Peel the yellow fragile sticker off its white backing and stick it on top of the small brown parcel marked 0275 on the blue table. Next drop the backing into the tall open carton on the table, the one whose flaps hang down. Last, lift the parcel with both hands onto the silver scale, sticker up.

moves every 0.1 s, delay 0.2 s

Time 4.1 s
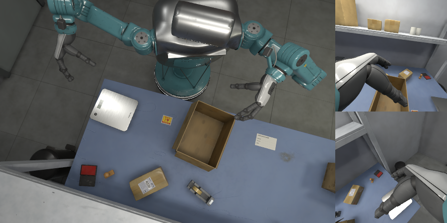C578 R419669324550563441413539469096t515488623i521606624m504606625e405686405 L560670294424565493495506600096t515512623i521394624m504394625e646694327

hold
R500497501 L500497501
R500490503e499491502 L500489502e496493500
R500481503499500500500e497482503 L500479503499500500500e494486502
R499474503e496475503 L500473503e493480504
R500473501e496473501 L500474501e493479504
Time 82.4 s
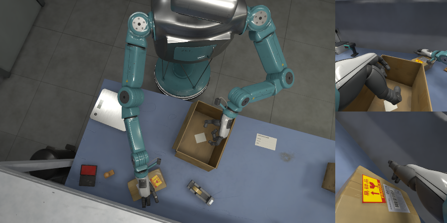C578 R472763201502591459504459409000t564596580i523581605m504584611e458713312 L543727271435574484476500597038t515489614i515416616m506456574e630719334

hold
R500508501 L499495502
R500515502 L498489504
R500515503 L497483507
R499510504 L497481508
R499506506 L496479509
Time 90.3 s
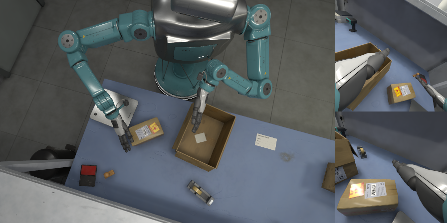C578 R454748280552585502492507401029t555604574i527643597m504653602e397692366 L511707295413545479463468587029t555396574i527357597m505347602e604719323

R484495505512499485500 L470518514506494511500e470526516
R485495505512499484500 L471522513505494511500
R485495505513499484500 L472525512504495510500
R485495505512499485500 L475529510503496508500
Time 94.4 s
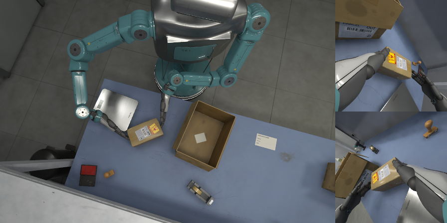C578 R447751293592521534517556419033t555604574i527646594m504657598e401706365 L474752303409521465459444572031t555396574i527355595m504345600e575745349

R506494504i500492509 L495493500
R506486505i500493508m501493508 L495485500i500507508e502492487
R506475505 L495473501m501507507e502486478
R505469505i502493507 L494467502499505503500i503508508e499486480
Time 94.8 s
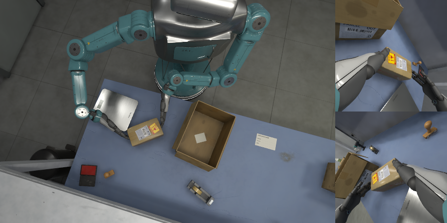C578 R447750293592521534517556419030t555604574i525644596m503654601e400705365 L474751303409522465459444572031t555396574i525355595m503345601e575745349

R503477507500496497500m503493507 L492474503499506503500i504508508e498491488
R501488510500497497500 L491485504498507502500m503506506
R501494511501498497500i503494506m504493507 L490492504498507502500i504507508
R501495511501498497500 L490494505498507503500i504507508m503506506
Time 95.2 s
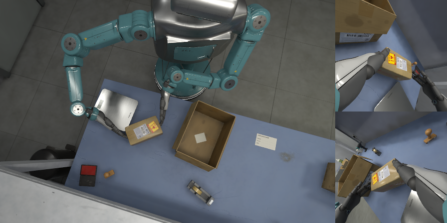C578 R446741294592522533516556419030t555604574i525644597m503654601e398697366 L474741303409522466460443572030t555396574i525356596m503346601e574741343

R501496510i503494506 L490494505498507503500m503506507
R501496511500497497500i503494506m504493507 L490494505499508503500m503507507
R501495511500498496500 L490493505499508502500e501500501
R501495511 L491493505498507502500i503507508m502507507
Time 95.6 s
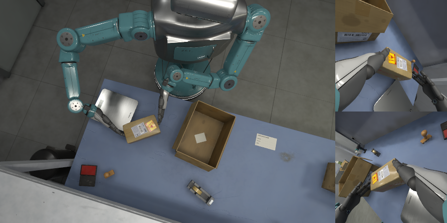C578 R444739296593522530513557419030t555604574i526644596m503654601e397690368 L472740305407521469462444573030t555396574i526356596m504346601e573741343

R502495511500497497500m504493508 L490493506498507503500m502507508
R502495510e499493502 L490494505498508503500i503506506m502506507
R501495511500497497500e499500506 L490493505499508503500i503507507e503497497
R500495512500498497500e499505510 L490494506499508503500i503508508e501499496
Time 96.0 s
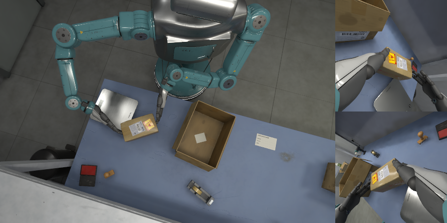C578 R442738298594522527511556418030t555604574i527644596m504654601e396682369 L470738307406521473465443575030t555396574i527356596m504346601e573741343

R500497512500498497500i502493507e498506511 L489496506498508503500i503507507e501500495
R499497514500499496500e499505512 L489497506498508503500i503508507e502499496
R499497514500498496500e498503511 L489496507498509503500i503508507
R500499512500498497500i502493507e499503507 L489497507499509503500
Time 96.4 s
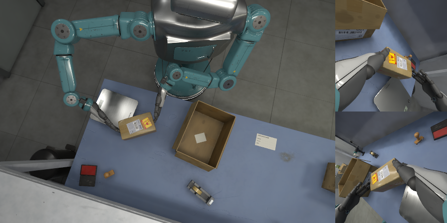C578 R439737301594522524508557418030t555604574i527643596m505654601e396680373 L468737309405521477469443576030t555396574i527356597m505346602e572740343

R501500511500497497500i502493508e499503504 L489498506499508503500i503509508m502507507
R501499511500497496500e499504505 L489497507499508503500i503509509
R501498511500497496500i502493507e500502505 L488496508498509503500
R502499511500497497500e500502506 L488497507498509503500
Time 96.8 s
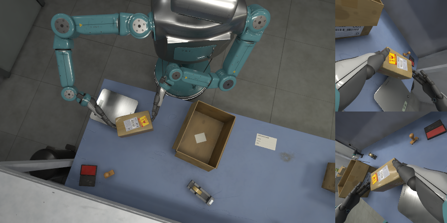C578 R436737305596522520504556417030t555604574i527644597m505654601e395680378 L466737311404521482473443578029t555396574i527358597m505347602e572740342

R502500511500497497500m503492508e500502507 L488497506498509503500
R494499520500500497500e501500518 L482496513499513503500i503508508
R483498532500504497500e503498532 L473496521499519503500
R476499540500507496500i502493508e505500539 L467497524499523504500m501506507
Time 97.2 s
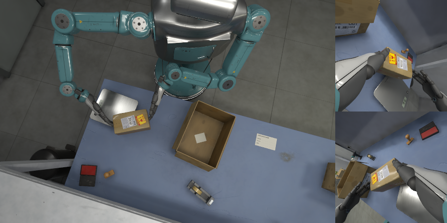C578 R433737309596522515500556417030t555604574i527643597m505654601e395679383 L464737314403521487478443579029t555396574i527357597m505347602e571740342

R475499541500508496500e508504542 L466497525499524504500m501506506
R476502541500508497500e511511542 L466500525499524504500i503508508
R478506538499507497500i502493507e513519538 L467504523499523504500m501506506
R486514528499503497500i502494506m502492508e511526526 L474511518499518504500
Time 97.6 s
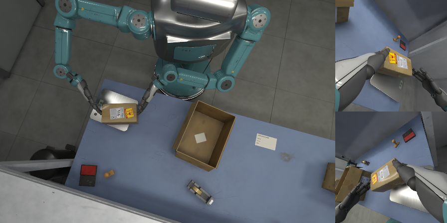C578 R420737324598522497485556419030t555604574i527644597m505654601e398678401 L453737323403520512498443582029t555396574i527357597m504347603e568736339

R497523515499499497500i502494506e505530509 L484520512499512504500i503507508
R504523505i502493507e501527498 L491521507499508504500m502505505
R507518501m503492509e499520493 L494516506
R508510500e499512494 L494507506i503506507
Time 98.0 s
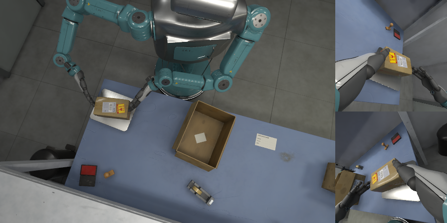C578 R412744333597522486476556421030t555604574i527644597m504654601e404687414 L446745328405519527512443581029t555396574i527357597m504347602e565734338

L494501505i502508508
Rm502492508 Li501509509m500505506
Rm501493507 Li500510509
Ri500494507m501493507 L495499505i500508507m499504505
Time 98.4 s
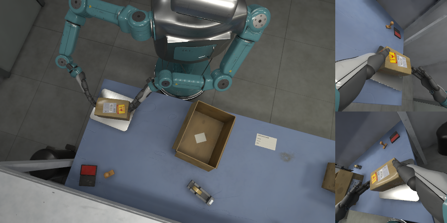C578 R412748333597522486476556420029t555604574i528643597m506653602e404692414 L446748329405518527512444582029t555396574i528357598m506347603e565735340

R507499500500495496500m501492507 L496499505i500506506
R502499500 L500499505i500504504
R498499501e498508493 L505499504m499503504
R494499501i499493506m500494506e498512492 L509499502501505502500
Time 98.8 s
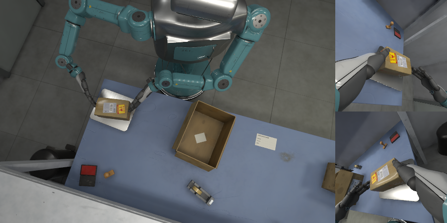C578 R412748333597521486476556421029t555604574i528643598m505652603e404692414 L446748329405518527513444582028t555396574i528358599m505348604e566735340

R490497502i500497503m500496504e499510494 L513496501i500503503m499503503
R485491502i500499500m500499502e499507494 L519490499
R482481504i500504495m499505496e500502498 L525480499i499496496m500498497
R486467506i500506494m499506494e501495505 L529467501i499495495m500496495e515496492
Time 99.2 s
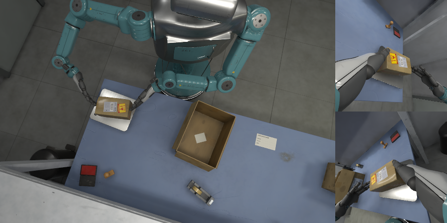C578 R408747334598519490480556420023t555604574i527637604m505646609e404695413 L450746329406517531516444581025t555396574i528362602m504351608e570736338

R491457509m499505495 L530457503m500496495e524485480
R494456510i500503497m500503497 L529457504i500498498e523474471
R496460507 L525461503e519472474
R497468506 L519468504e514477481
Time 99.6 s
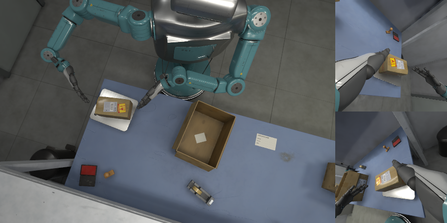C578 R403732337598519490481556420029t555604575i527643597m504653603e404693415 L463732330406516531517444581029t555396574i527357598m504348603e580733333

R498478505 L513477503e509484488
R499489502 L507489500e505492494
Le502498499
hold
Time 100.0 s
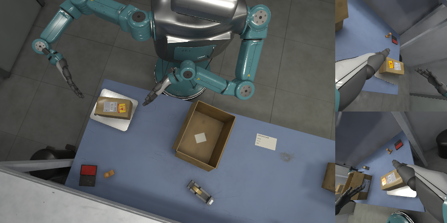C578 R401721340598519490481556420030t555604574i527644597m505654602e406689418 L470720331406516531517444581030t555396574i527356597m504347602e586723324

hold
hold
hold
hold
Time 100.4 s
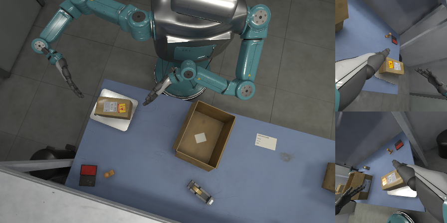C578 R401720340598519491481556419030t555604574i527644597m505654602e406689418 L470720331406516532518444581030t555396574i527356597m504347602e586723324

hold
hold
hold
hold
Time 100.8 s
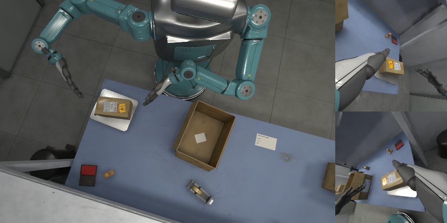C578 R401720340598519491481556419030t555604574i527644597m505654602e406689418 L470720331406516532518444581030t555396574i527356597m504347602e586723324

done
